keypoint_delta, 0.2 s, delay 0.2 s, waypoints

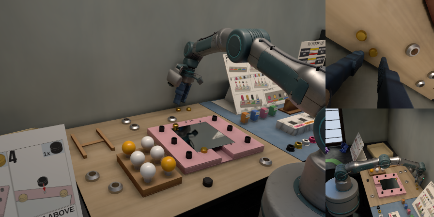R 88 461 1175, -25 97 -6, -54 -19 -82, 37. Base. Camera 514, 1 39 92, 100 -4 0

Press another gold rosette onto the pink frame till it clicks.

R500510500500500500500500500 B500499500
